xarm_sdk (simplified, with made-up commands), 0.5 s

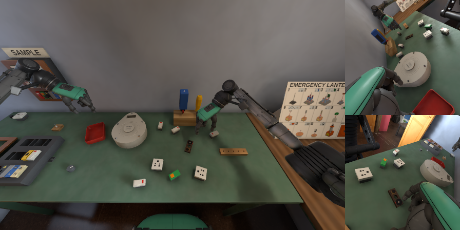R 481 -156 95, -16 -5 -99, -27 96 -1, 43, tips 15 7 124, 15 86 126, 6 44 74, -10 40 66, -22 39 60. L 533 412 175, -1 -2 -100, -9 100 -1, 43, tips 15 -7 125, 15 -87 126, 6 -44 74, -10 -40 66, -22 -39 59. Base. Head 0 38. Camera 133 0 537, 72 0 -70, 0 -100 0
right.set_servo_cartesian([480.8, -155.6, 94.8, -179.4, -9.7, -164.5])
right.set_gripper_position(379)
right.move_thumb(14.7, 7.0, 124.3)
right.move_index(14.8, 86.2, 125.6)
right.move_middle(6.5, 43.6, 74.0)
right.move_ring(-9.7, 40.2, 65.9)
right.move_little(-21.6, 39.4, 59.6)
left.set_servo_cartesian([533.3, 411.6, 175.0, -179.2, -0.4, -174.9])
left.set_gripper_position(384)
left.move_thumb(15.2, -6.8, 124.8)
left.move_index(15.3, -86.5, 125.8)
left.move_middle(6.2, -43.8, 74.2)
left.move_ring(-9.9, -40.0, 65.8)
left.move_little(-21.6, -39.1, 59.4)
base.move(0.0, 0.0, 0.0)
head.move(0.1, 37.9)

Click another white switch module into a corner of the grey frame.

right.set_servo_cartesian([519.6, -223.3, 73.8, -179.3, -1.1, -157.4])
right.set_gripper_position(378)
right.move_thumb(15.1, 7.4, 124.3)
right.move_index(14.8, 86.3, 125.6)
right.move_middle(6.2, 43.5, 73.6)
right.move_ring(-9.7, 40.2, 65.3)
right.move_little(-21.8, 39.6, 59.1)
left.set_servo_cartesian([533.2, 411.7, 175.0, -179.2, -0.4, -174.9])
left.move_thumb(15.2, -6.9, 124.8)
left.move_index(15.3, -86.7, 125.9)
left.move_middle(6.2, -43.7, 74.3)
left.move_ring(-9.9, -40.0, 65.9)
left.move_little(-21.4, -39.1, 59.4)
base.move(0.0, 0.1, 0.0)
